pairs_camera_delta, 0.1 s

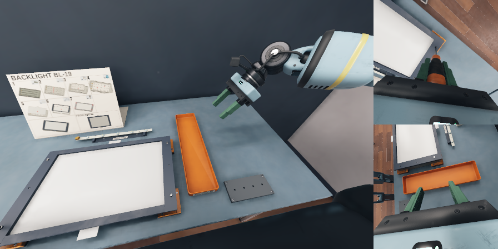R 119 -57 451, -63 62 46, -18 -70 69, 62. L -510 180 243, 0 71 71, -85 37 -37, 29. Base. Head -10 45. Camera 492, 0 -71 -70

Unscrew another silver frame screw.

R: position x=+0 y=+0 z=+0 | L: position x=-3 y=+2 z=+1 rotation rx=+0.0 ry=-21.3 rz=-21.5 grip=-29 | base forward=+0 left=+0 turn_left=+0.0
